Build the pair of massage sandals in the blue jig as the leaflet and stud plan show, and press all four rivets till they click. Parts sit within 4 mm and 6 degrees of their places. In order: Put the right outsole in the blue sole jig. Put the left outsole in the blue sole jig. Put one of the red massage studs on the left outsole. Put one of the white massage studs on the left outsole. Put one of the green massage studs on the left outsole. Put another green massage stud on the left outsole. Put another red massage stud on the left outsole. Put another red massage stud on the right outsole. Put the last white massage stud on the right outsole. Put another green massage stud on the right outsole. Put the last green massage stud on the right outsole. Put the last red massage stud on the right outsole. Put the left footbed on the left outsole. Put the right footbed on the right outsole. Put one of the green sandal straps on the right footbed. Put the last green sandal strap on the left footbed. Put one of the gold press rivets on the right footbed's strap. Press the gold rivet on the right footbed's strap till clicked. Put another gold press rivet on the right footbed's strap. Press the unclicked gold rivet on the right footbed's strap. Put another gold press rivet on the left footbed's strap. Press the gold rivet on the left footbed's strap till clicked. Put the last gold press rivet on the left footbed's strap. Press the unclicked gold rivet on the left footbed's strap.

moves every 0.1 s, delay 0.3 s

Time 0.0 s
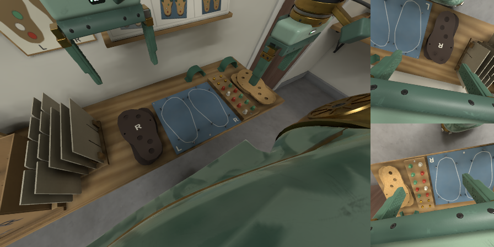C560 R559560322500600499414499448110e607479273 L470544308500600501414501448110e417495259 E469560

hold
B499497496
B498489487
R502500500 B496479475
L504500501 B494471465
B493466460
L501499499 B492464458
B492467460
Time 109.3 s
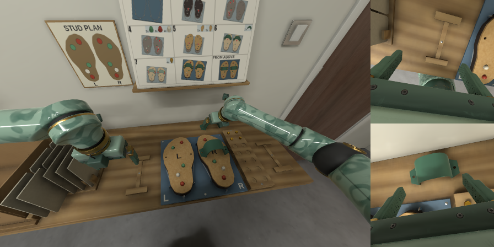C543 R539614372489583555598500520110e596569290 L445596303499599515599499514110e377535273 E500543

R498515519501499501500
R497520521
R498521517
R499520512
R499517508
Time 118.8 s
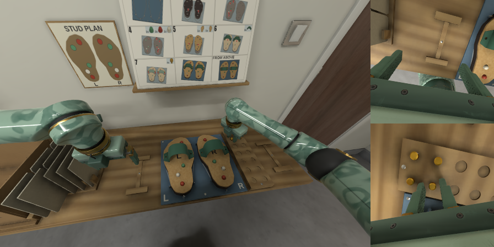C543 R560625352522597513555499416028e594574289 L445596303499599515599499514110e377535273 E500543

hold
hold
R500495500
R500485499
R498478496500502499500
R493477490500506500500
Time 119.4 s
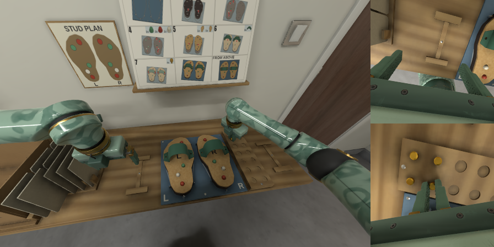C543 R560624352521597513555500416012e594574288 L445596303499599515599499514110e377535273 E500543

R488480484500511500500
R485486479500515500500
R483492475499517500500
R482496473499517500500
R483499474499516500500
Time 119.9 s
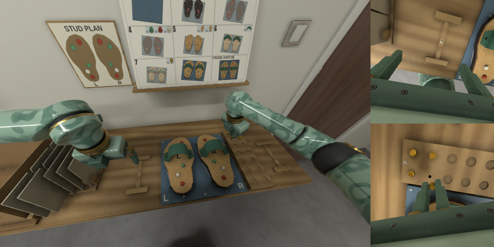C543 R556614347523597511544500410012e596567291 L445596303499599515599499514110e377535273 E500543

R486500477499514501500
R490500483499510501500
hold
R499500498500501500500
hold
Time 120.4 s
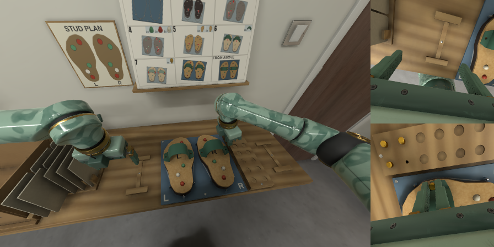C543 R547612334525597504517500401012e596562293 L445596303499599515599499514110e377535273 E500543

hold
R499503500
R499507501500501500500
R500508501
R500507500
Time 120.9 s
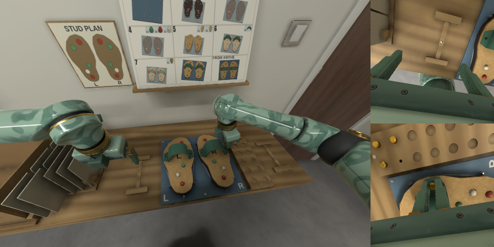C543 R547613333525597503515500401012e596562293 L445596303499599515599499514110e377535273 E500543

R499507499
R499507499
R500507500
R500507500
Re498507499
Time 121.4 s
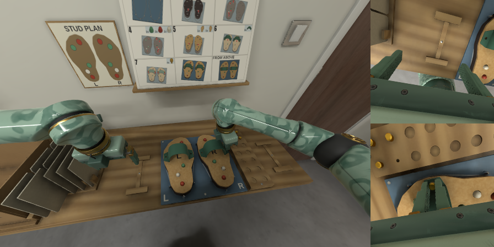C543 R546617333525597503514500401012e595565292 L445596303499599515599499514110e377535273 E500543

hold
hold
hold
R500500500500500500512
hold
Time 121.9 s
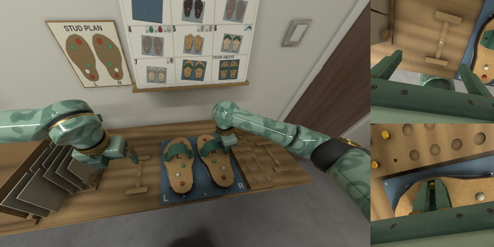C543 R546619333525597503514500401012e594567292 L445596303499599515599499514110e377535273 E500543

hold
R500499499
R500497499499500503500
R500494500498500510500
R500493499498500515500
R501494499498500517500
